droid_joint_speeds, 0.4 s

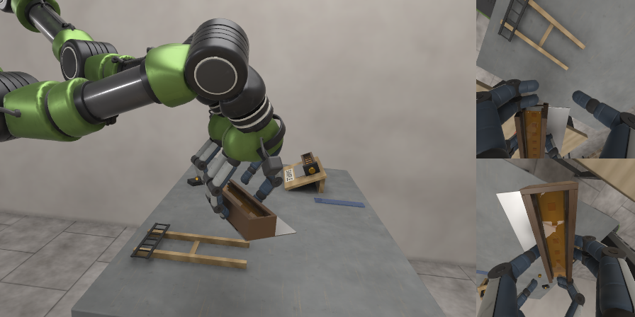R joints 8 47 65 -147 85 -28, 744 -231 193, -13 21 -97, -87 -50 0, 38, tips 0 -26 145, 12 29 146, -12 29 146. L joints -34 58 43 -37 -82 -117, 715 -122 182, 1 1 -100, 86 50 2, 46, tips 0 32 130, 12 -31 131, -12 -31 131. Torso joints 657. Base. Camera 779 -742 408, -8 96 -27, 99 10 7

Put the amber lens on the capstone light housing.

[0.00, 0.00, 0.00, 0.00, 0.00, 0.00, 0.82, 0.000, 0.000, 0.000, 0.000, 0.000, 0.000, 0.000, 0.000, 0.000, 0.01, -0.08, 0.15, 0.01, -0.05, -0.05, 0.62, 0.000, 0.004, 0.001, 0.000, -0.005, 0.002, 0.000, -0.004, 0.001, 0.000, -0.001, 0.000, -0.001]
